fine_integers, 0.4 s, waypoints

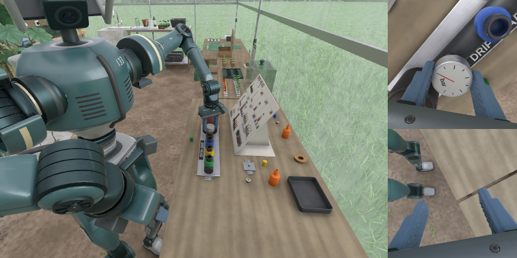R 381 -173 303, -6 43 -90, 99 16 1, 66. L 238 430 98, 0 1 -100, -58 -81 -1, 46. Base. Camera 579 -326 648, -41 72 -56, 87 49 -1
38128,-17308,30344,-17991,-21160,-4127,6556,23795,43021,9765,-29828,9604,11,4637,0,0,0

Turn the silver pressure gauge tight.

38119,-17360,30344,-18001,-21149,-4144,6556,23789,43027,9765,-22577,21745,-47,3623,8,-2,-4
